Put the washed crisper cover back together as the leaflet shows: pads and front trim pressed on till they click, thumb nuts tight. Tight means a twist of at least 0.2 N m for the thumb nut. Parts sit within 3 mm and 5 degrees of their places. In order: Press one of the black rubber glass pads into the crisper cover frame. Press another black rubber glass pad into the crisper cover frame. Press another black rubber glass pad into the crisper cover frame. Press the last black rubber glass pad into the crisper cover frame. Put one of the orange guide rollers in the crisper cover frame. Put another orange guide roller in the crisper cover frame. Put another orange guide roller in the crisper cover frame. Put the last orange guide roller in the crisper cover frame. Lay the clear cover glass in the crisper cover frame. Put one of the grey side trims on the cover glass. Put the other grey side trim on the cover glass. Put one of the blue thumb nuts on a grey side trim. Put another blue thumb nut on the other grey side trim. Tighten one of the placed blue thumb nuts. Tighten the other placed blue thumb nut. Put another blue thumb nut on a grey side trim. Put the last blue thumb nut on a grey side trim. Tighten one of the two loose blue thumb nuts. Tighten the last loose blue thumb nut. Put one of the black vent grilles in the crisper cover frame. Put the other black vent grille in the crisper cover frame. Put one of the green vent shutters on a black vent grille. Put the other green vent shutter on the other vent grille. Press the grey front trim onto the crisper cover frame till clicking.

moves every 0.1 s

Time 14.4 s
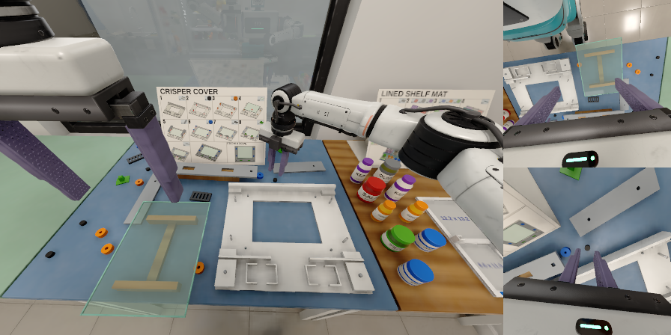C545 R523612356500600500581500442031e572539300 L456550286500600500400500502128e386502269

hold
hold
hold
R500510501
R500520501500500501500
R500523501
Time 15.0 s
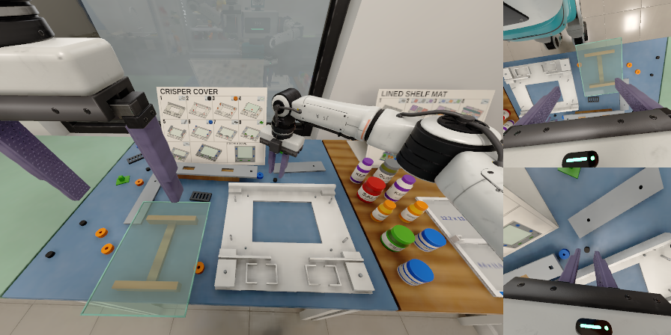C545 R523616356500600500581500442031e572541300 L456550286500600500400500502128e386502269

R500520501
R499517500
R500512500
R500507500
hold
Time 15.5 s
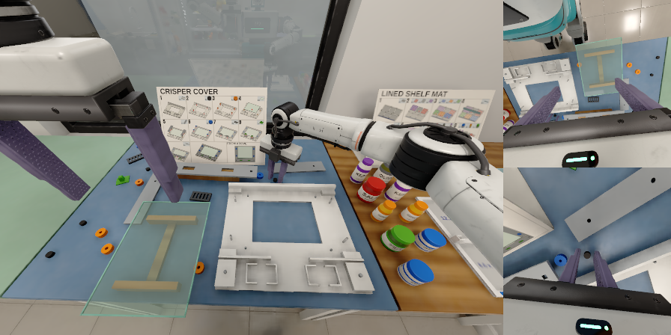C545 R523624357499600500581501442031e571545300 L456550286500600500400500502128e386502269

hold
R500499500500500500469
hold
hold
hold
hold
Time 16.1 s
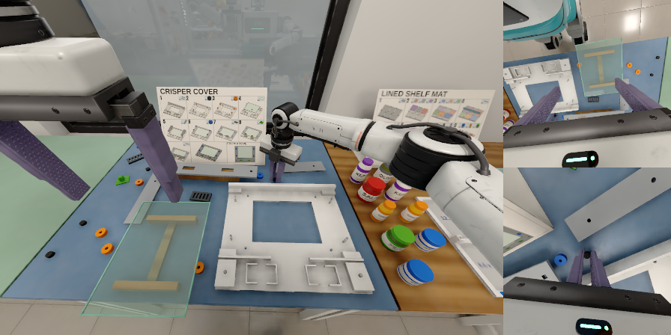C545 R523624357499600500581501442015e571545300 L456550286500600500400500502128e386502269

hold
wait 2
R500490500
R499477499
R495466496499499500500
R488463491499497500500
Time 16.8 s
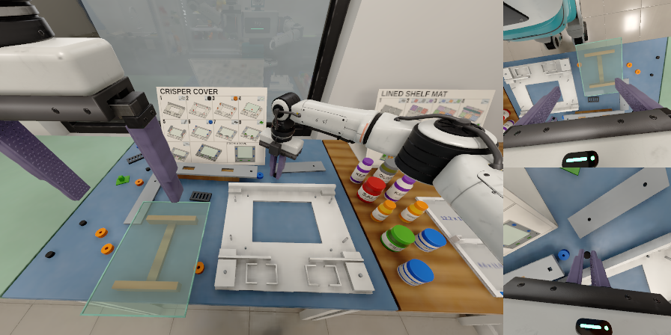C545 R522615356499600500582501442015e572541300 L456550286500600500400500502128e386502269

R475475482500493500500
R465491473500489500500
R460498470500488500500
R460502471499489500500
R466512475499491500500
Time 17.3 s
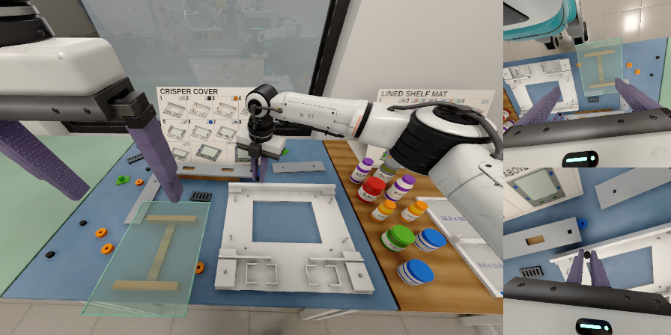C545 R504609342500600500591500458015e566537301 L456550286500600500400500502128e386502269

R475523481500493500500
R486525490500496501500
R496521497500498501500
R500511500
R500504500500500500500
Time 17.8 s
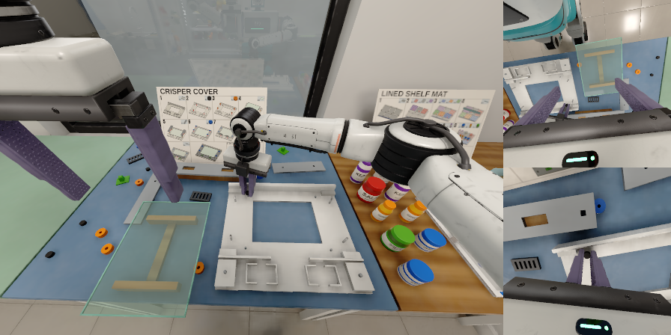C545 R497619337499600500594501465015e562543301 L456550286500600500400500502128e386502269

R500500500
hold
R500500500
R501504499
R501508499500500499500
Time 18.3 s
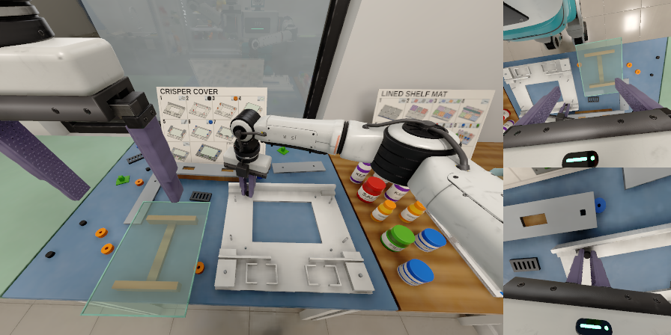C545 R497621337500600500594500465015e562543301 L456550286500600500400500502128e386502269

R501509499
R500509500
R500506500
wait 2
R500503500
R500501500500500500515
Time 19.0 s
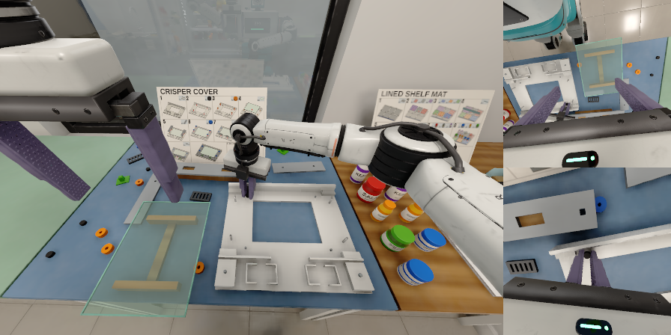C545 R497622337500600500594500465015e562544301 L456550286500600500400500502128e386502269

R500500500500500500509
hold
hold
hold
hold
hold
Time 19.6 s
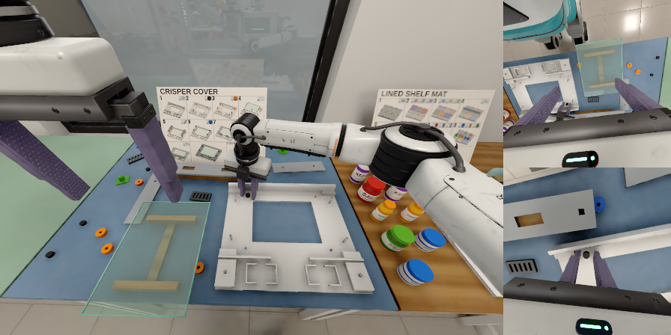C545 R497622337500600500594499465029e562544301 L456550286500600500400500502128e386502269

hold
hold
hold
hold
R500490500 L493508503499502500460
R500477500 L484517507499504500460
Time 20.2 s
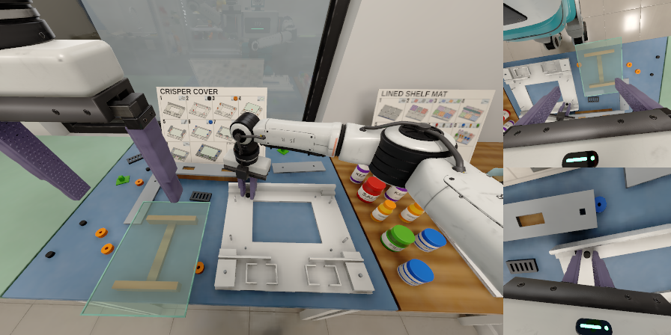C545 R497621337500600500594500465024e562544301 L455551286500600500400500504128e385503269

R500464500 L475526510498507500460
R500456501 L469532513498509500460
R498453509 L466535515497509501460
R497460519 L465535516497509501460
R495481529 L463534516498509501472
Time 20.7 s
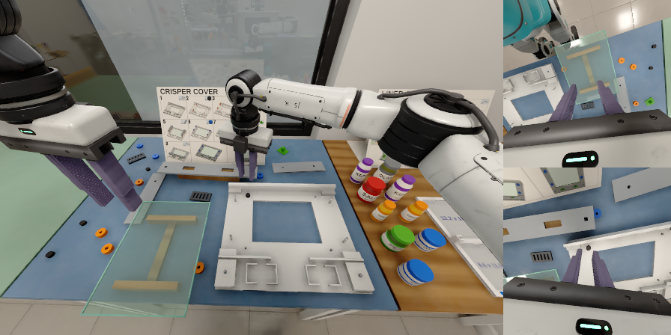C545 R497600340500600500594500465024e560532301 L441566293499600495402500518049e374518264

R494503535 L462533515498509501500
R496516525 L460531515498509501500
R498519511 L458528514499509502500e489515481
R500512504 L457525513499508502500e491511482
L456523512499508501500e492510482
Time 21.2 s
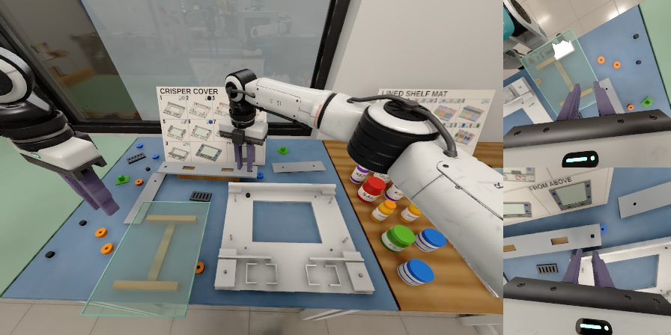C545 R495603351500600499594500465024e549535300 L416585301497599490407500535031e368528254

L453521512499508501500
R500501500 L452519511499507502500
L452518511499507502500
L452518511498507502500
L452518511498507502500
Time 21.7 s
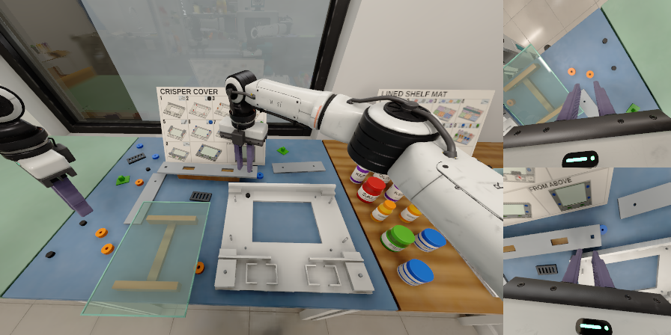C545 R495604352500600500594500465024e549536300 L390596307494599487412501548031e365533247

L453519511499507502500
L456522510500507502500
L462524509500506502500
L475523507500504501500
L490520504
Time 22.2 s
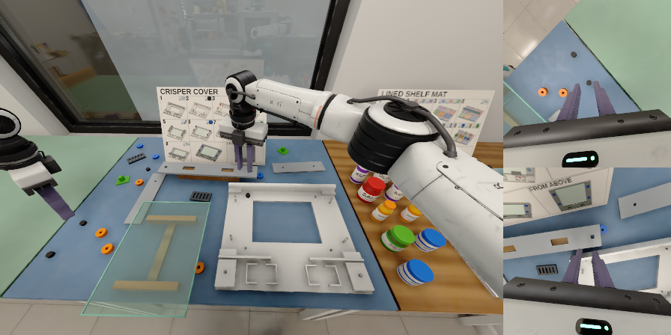C545 R495604352500600500594500465024e549536300 L369609312491598485418501558031e365536247

L498511502
L500503501
hold
hold
L501509500
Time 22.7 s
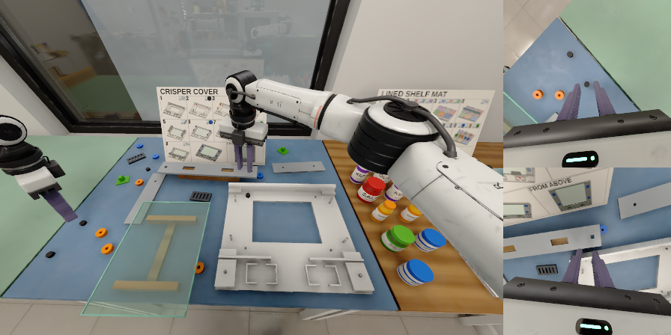C545 R495604352500600500594500465024e549536300 L368612312490599486419500558031e365536247

L502519500
L501522499
Re500500499 L501520500e501500503
L501517500
L500512501
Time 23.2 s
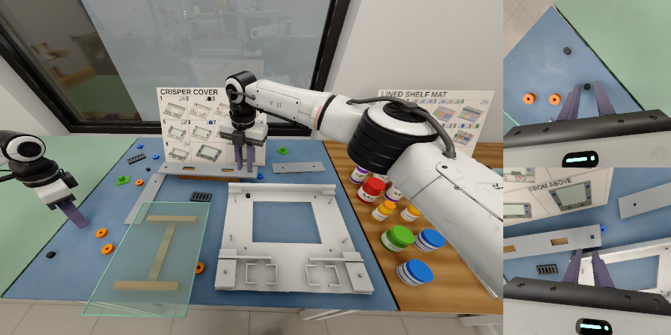C545 R495604352500600500594500465024e549536300 L368623312490598486419500558031e366537249

L500507500
L500502500
hold
L500500500500500501469
L500500500
hold
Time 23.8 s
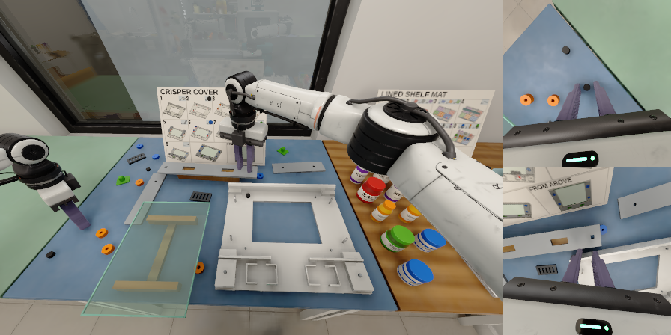C545 R495604351500600500594500465024e549536300 L368624312489598486419499558031e366538249

hold
hold
hold
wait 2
L500487500
L501473500500501500500
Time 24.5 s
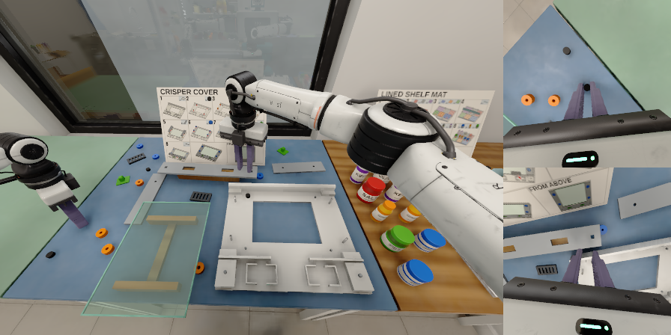C545 R495604351500600500594500465024e549536300 L368622312489598486419499558015e366537249

L505460499500504499500
L512456497499508500500
L529468496499518500500
L544484494499528500500
L552494493500533500500
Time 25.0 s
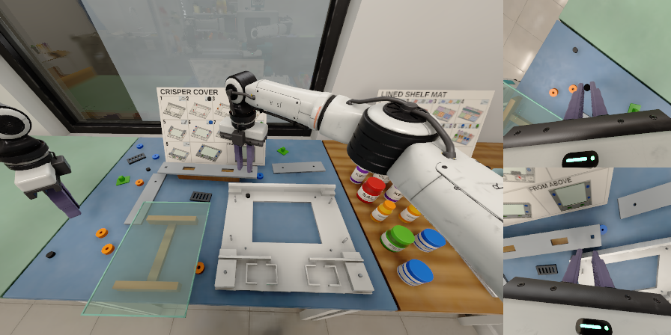C545 R495604352500600500594500465024e549536300 L378605311487598489433499574015e365535246

L554499492499534500500e503496508
L555501492499535499500e505494514
L555501492499535499500e506494517
L555501492499535499500
L555501492499536499500
